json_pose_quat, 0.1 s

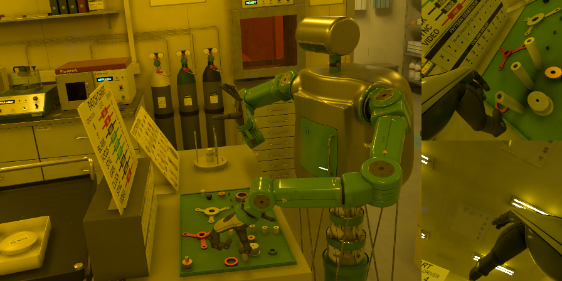R 376 -251 347, 93 0 36, -36 0 93, 96, tips 15 -12 123, 21 106 124, 4 106 125. L 578 209 43, 0 0 -100, -71 71 1, 30, tips 16 -16 107, 16 -78 107, 6 -44 74. Base. Camera 981 1134 702, -36 -88 -31, -91 40 -8
{"right": {"position": [0.376, -0.251, 0.347], "rotation": [0.584, 0.399, 0.399, 0.584], "gripper": 0.096, "thumb": [0.015, -0.012, 0.123], "index": [0.021, 0.106, 0.124], "middle": [0.004, 0.106, 0.125]}, "left": {"position": [0.578, 0.209, 0.043], "rotation": [0.001, 0.383, -0.924, -0.003], "gripper": 0.030, "thumb": [0.016, -0.016, 0.107], "index": [0.016, -0.078, 0.107], "middle": [0.006, -0.044, 0.074]}, "base": [0.000, 0.000, 0.000]}

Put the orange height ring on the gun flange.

{"right": {"position": [0.377, -0.251, 0.347]}, "left": {"position": [0.578, 0.209, 0.040], "middle": [0.006, -0.044, 0.075]}}
